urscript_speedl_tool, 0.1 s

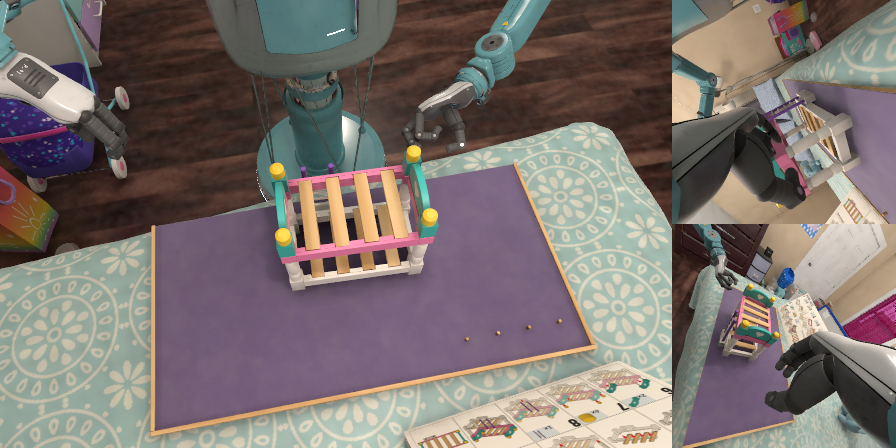R -341 491 380, 0 100 0, 91 0 -42, 34, tips 15 22 125, 24 71 125, 6 71 125. L 163 717 507, -9 32 -94, 100 0 -10, 28, tips 16 -17 107, 16 -77 108, 6 -43 74. Base. Camera 876, -3 89 45, 100 3 0

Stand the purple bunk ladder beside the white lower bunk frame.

speedl(in_tool([0.000, 0.000, 0.000, 0.00, 0.00, 0.00]), a=5) # right
rq_move(164) # right
set_thumb([0.000, 0.000, 0.000]) # right
set_index([0.000, 0.000, 0.000]) # right
set_middle([0.000, 0.000, 0.000]) # right
speedl(in_tool([-0.111, 0.213, 0.024, -0.27, 0.75, -0.42]), a=5) # left
rq_move(180) # left
set_thumb([0.000, 0.000, 0.000]) # left
set_index([0.000, 0.000, 0.000]) # left
set_middle([0.000, 0.000, 0.000]) # left
set_base([0.000, 0.000, 0.00])
